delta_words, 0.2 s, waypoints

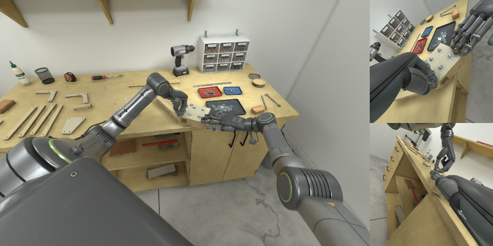R 176 634 565, -33 92 20, -80 -39 47, 27, tips 66 123 89, 30 164 123, 5 172 131, -20 166 123, -47 145 104. L -27 568 663, -2 100 0, -64 -1 -76, 0, tips 19 -47 148, 28 -64 149, 7 -65 148, -12 -49 68, -26 -48 62. Camera 1545, 0 70 72, 100 0 0

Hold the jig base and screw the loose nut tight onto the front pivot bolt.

R down 4 near 1 tipnear 1 tipright 1 close 15i500501499m500491507r500500500l501499500 L down 1 away 2 tipnear 1 cw 39 tipright 1t500488496i499504499m500503498r499498499l500500500
